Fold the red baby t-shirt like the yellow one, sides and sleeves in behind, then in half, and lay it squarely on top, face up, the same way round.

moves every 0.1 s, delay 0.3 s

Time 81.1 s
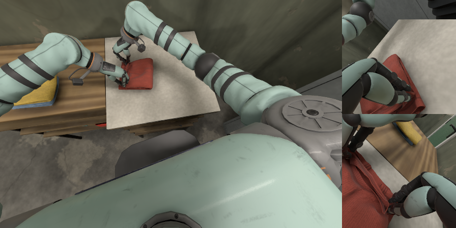C572 R455612349503600500401503490000t513532606i520542605m503542605e538581317 L456612319507600500401507490000t512471606i521462604m506459607e388566259 E480563

hold
R499498499500500502500 L499498499500500502500
R498498499500500503500t501518493i497491496m500497498 L498498498500500504500t502480493i496504498m498506496
R499498499500500503500t500500498i499506500m500510500 L498498498500500504500t501497497i497491501m498491499
R499498499500500504500t499484499i499522500m500519500 L497498499499500504500t501514499i499476502m499475501
R499498499500500504500t500479499i500524500m500522500 L497498499499500504500t501519499i499477500m500479499
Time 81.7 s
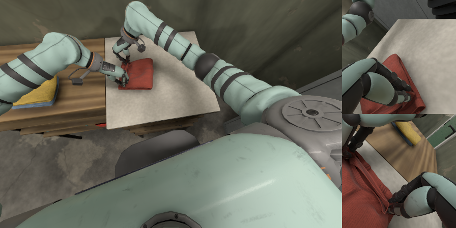C572 R454612349501600500401501490000t513532606i519542605m503542605e538581317 L455612319504600500401504490000t512471606i521461604m505459607e388565260 E480563

R498498499499500504500t500478499i499521499m500518500 L498498499500500504500t501520500i499477499m500483499
R498497498499500504500t500489499i499510499 L498498499500500505500t500510500i498488499m500491498
R499497498500500504500t500496500i500503500m500504500 L497498499500500505500i499495500
R499498499500500504500 L498498498500500504500m500498500
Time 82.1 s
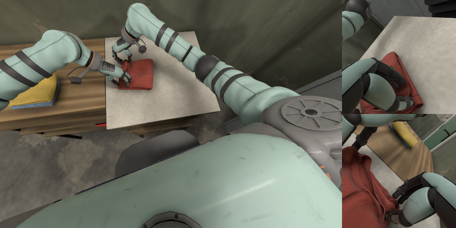C572 R453612349495600500401495490037t513515605i518565606m503564605e539583316 L454612319498600500400498490036t513486605i519437606m504437606e388563260 E480563

R499498499500500504500i500499500 L498497499499500504500
R499498499500500503500 L498497499499500504500t500499500
R498498499500500503500 L498498499500500504500
R498498499499500504500 L497498499500500505500
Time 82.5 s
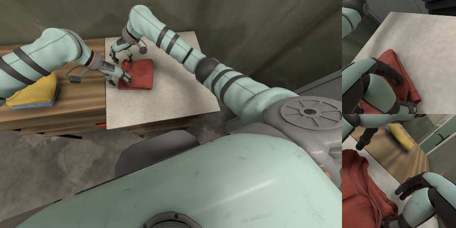C572 R452611348489599499401489490045t513511604i518568605m503568605e540584315 L452611318492600499401491490045t513490605i518432606m504432605e388561262 E480563

R499498499499500504500 L497498499500500505500
R499498499500500504500 L498498499499500504500
R499498498500500504500 L498498498499500504500
hold
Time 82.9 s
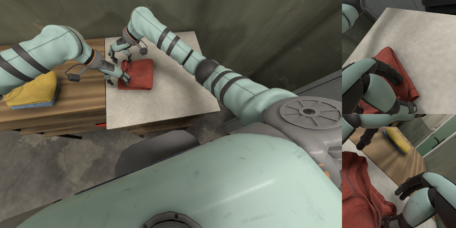C572 R451611348484599498402484490044t513511604i518567605m503568605e540586315 L450611318485599499402485490044t513489605i518432606m504432605e389558263 E480563

R500498499
hold
hold
R500498499 L500499500
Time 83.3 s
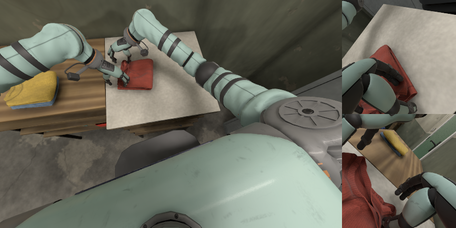C572 R450611348481598498402481490044t513511604i518567605m503568605e540587314 L449611318481598498402481490044t513489605i518432606m504432605e389557263 E480563

R499498498 L499499500
R498499498 L498498499
R497499498 L497498499
R497498498 L496499499
